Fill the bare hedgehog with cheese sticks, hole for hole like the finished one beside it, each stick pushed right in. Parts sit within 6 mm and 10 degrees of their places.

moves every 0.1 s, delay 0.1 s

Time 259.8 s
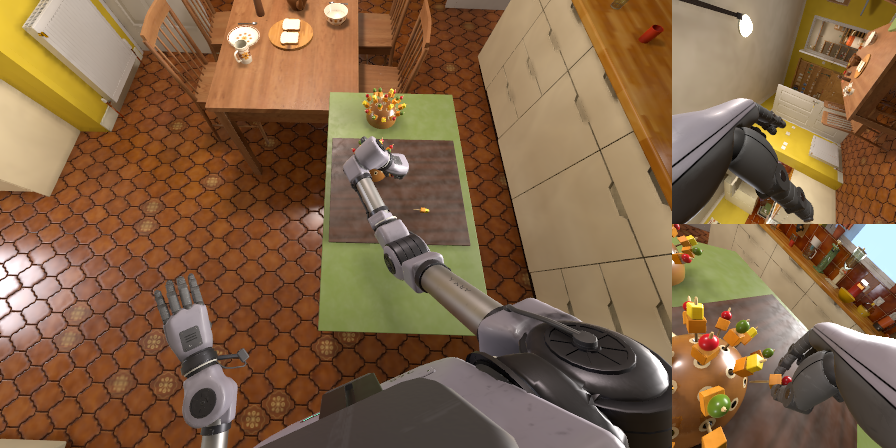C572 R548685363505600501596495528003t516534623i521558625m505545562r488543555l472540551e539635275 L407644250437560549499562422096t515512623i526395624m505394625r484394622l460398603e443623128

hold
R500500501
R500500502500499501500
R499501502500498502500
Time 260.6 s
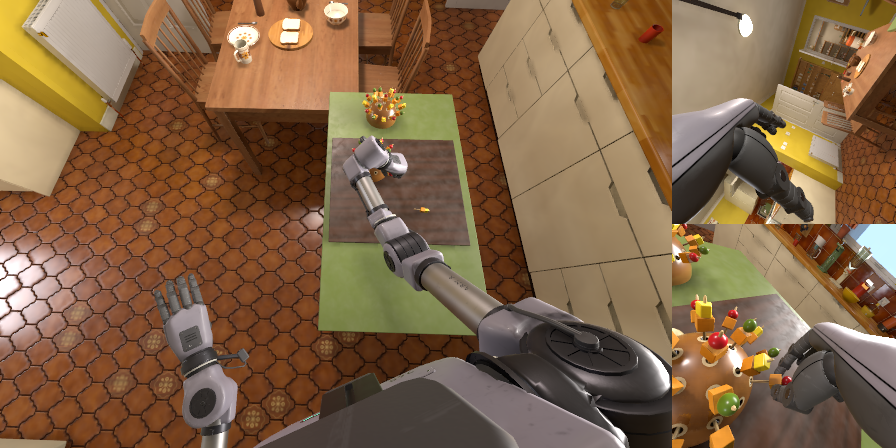C572 R547686365503600501595497531003t516534623i521558625m505545562r488543555l472540551e539634277 L407644250437560549499562422096t515512623i526395624m505394625r484394622l460398603e443622128

Rt502511497i499488496
Rt502514496i499486494
Rt503518494i498482492
R499501501t503520493i498479491
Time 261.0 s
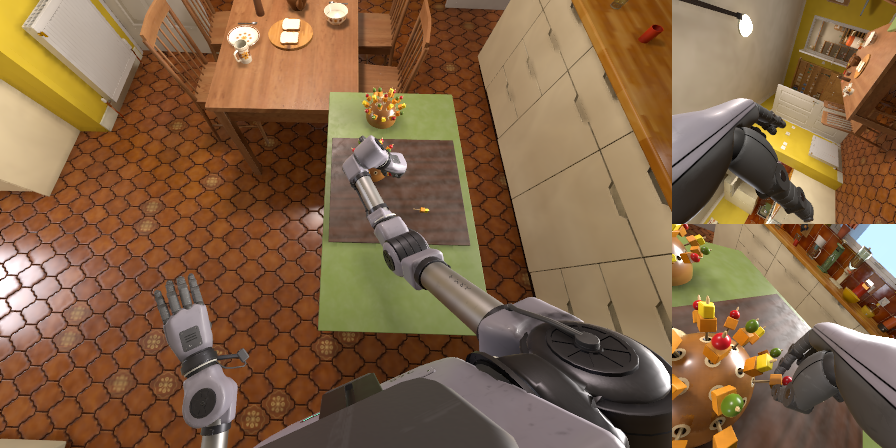C572 R547686365503600501595497531002t515534623i521558625m505545562r488543555l472540551e539634277 L408644250437561549499562422096t515512623i526395624m505394625r484394622l460398603e443623128

R498502501t504522491i498477489
R498502502t505523491i498476488
R497502502
R496503503
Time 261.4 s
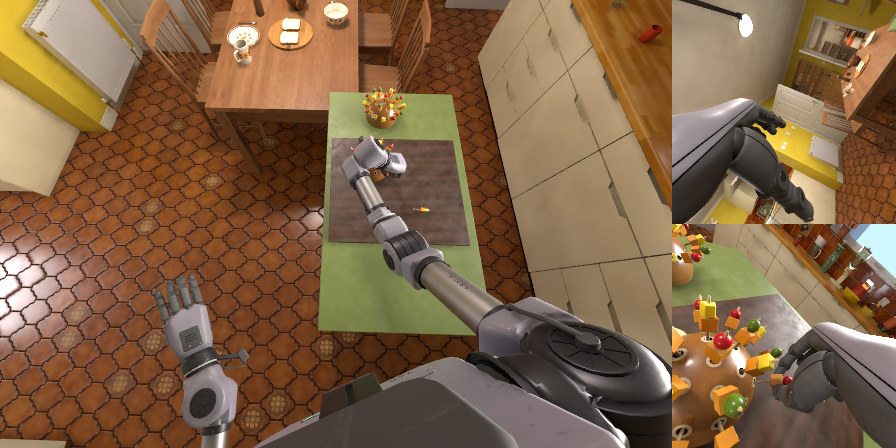C572 R547687365503600501595497531001t514535623i521557625m505545562r488543555l472540551e538633277 L408644250437561549499562422096t515512623i526395624m505394625r484394622l460398603e443623128

R495504504
R494505504
R493505504
R494503503
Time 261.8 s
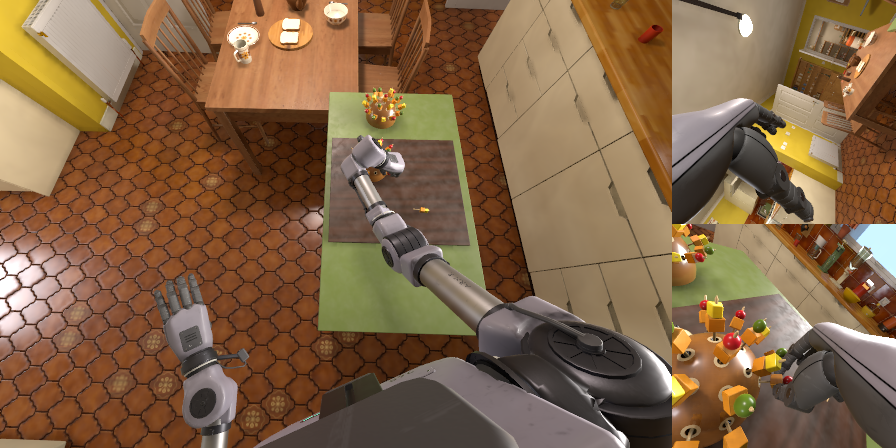C572 R545688367503600501595497530000t514536623i521557625m505545562r488543555l472540551e537631279 L408644250437561549499562422096t515512623i526395624m505394625r484394622l460398603e443623128

hold
hold
R497502501t504511497i499487495
R498501501t501500500i500499500
R499501500t500499500i500501500
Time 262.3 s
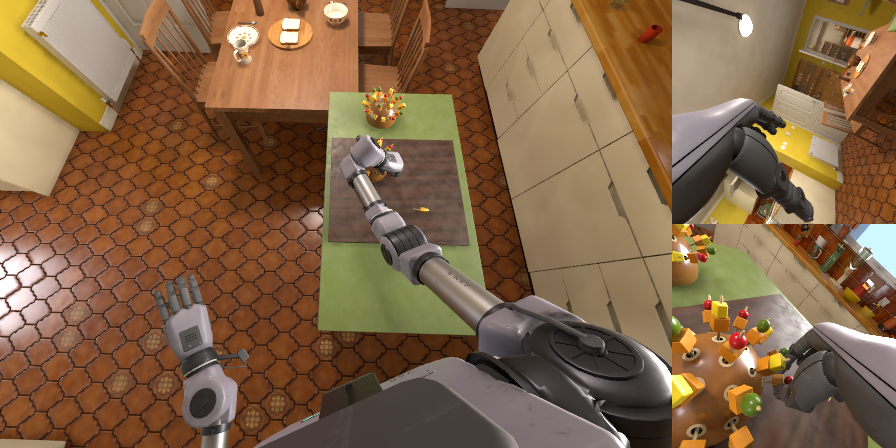C572 R545688367503600501595497530001t513536623i521558625m505545562r488543555l472540551e537631280 L408644250437561549499562422096t515512623i526395624m505394625r484394622l460398603e443623128

R499500499
Rt501499500i500500499
R500499498
R501496498t500496500i500503500
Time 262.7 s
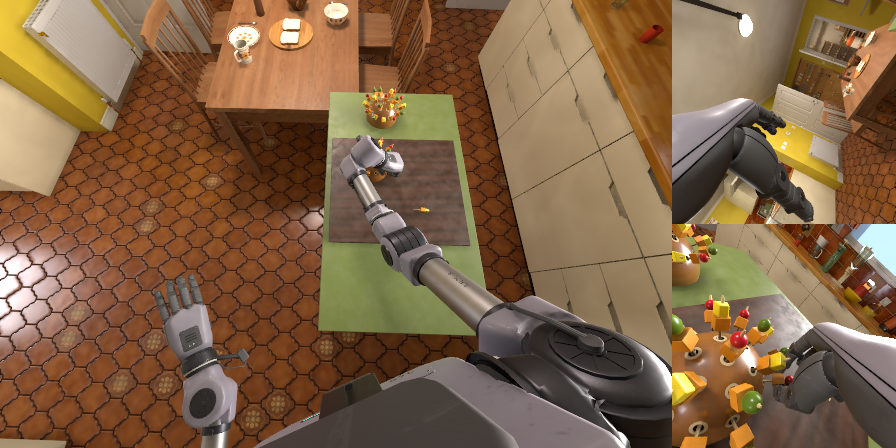C572 R545688367503600501595497531004t513534623i522561625m505545562r488543555l472540551e537632279 L407644250437560549499562422096t515512623i526395624m505394625r484394622l460398603e443623128

R501493499t500496500i500503500
R501488499t500497500
R501485497t501498500m500499504r500499504l500499503
R505484492500497503500t501498501i500501500m500499506r500499505l500499504
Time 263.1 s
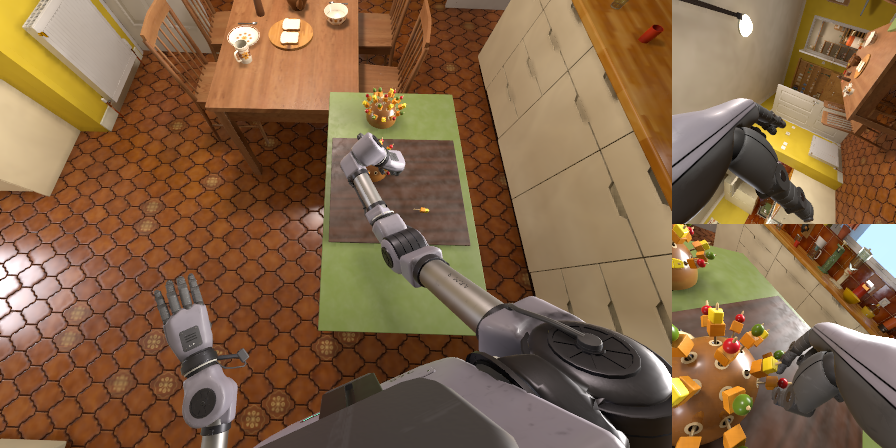C572 R545683366503600501595497531009t513530623i522564625m505544563r488542556l472540551e538633278 L408644250437560549499562422096t515512623i526395624m505394625r484394622l460398603e443623128

R511486485501493507500t501497501i500503500m500501507r500499506l500499505
R519490480503490510500t501496501m500500506r500499505l500499505
R523495477504489511500m500500505r500499505l500499504
R526500476504488511500i500501500m500499504r500499504l500499503
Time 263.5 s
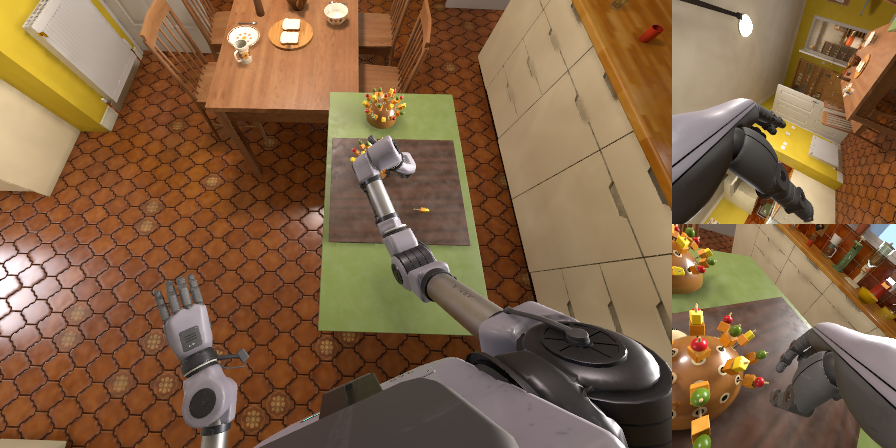C572 R552679358489599505590508543014t515526624i522566625m505544572r489541564l473538557e549642265 L407644250437561549499562422096t515512623i526395624m505394625r484394622l460398603e443623128

R529505475504487511500l500499502
R531509475505486510500
R532512476505486509500
R533515476506486510500
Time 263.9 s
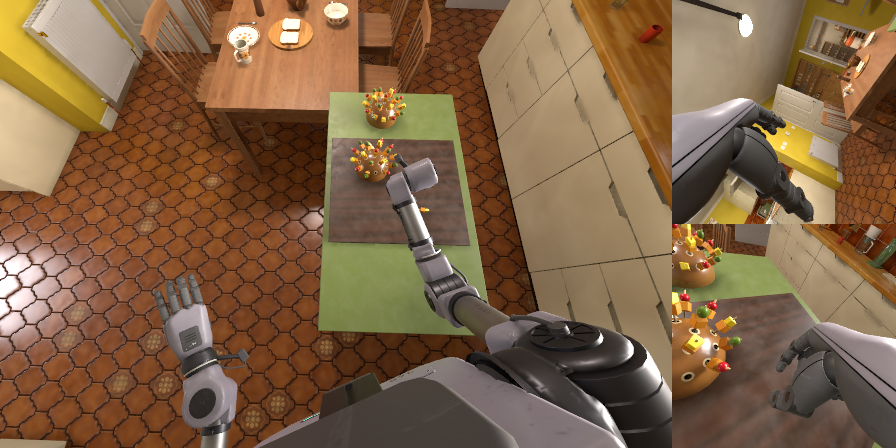C572 R564682347473596507577517562014t515526624i522567625m505543574r489540566l473537559e574647249 L407644250437561549499562422096t515512623i526395624m505394625r484394622l460398603e443622128

R533516478506486510500
R532518479507486510500
R531518481507486510500
R528518483507487510500
